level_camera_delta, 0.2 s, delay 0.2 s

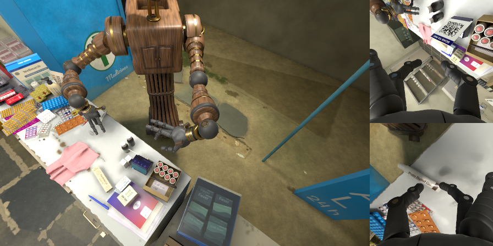R -515 939 595, 7 98 16, 33 13 -93, 32, tips 0 -26 145, 23 102 129, 0 24 147, -23 102 129. L -72 681 313, -82 58 1, 49 70 -51, 40, tips 0 29 145, 23 -102 129, 0 -28 146, -23 -102 129. Camera 978, 4 85 53, 100 -5 0

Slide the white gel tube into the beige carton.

R504492514499442486500t500500500i500500500m500500500r500500500 L500500500500500500501t500500499i500500500m500500500r500500500
